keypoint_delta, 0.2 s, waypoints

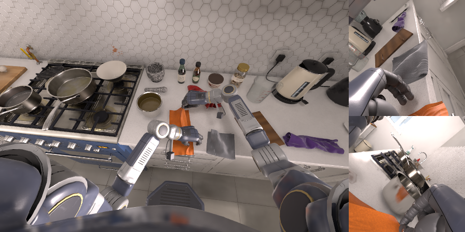R 54 581 430, -46 87 19, -88 -47 -2, 0, tips 14 43 122, 17 52 124, 6 45 63, -10 43 56, -22 42 51. L 91 636 244, 20 98 6, -97 20 -12, 30, tips 15 -24 124, 24 -69 125, 6 -70 125, -10 -40 66, -21 -39 59. Base. Head 6 57. Camera 1096, 0 84 54, 100 0 0

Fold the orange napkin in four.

R500500500t503514494i503485492m500500500r500500500l500500500 L502500486505500500497502499t500500500i500500500m500500500r500500501l500500500 B500500500
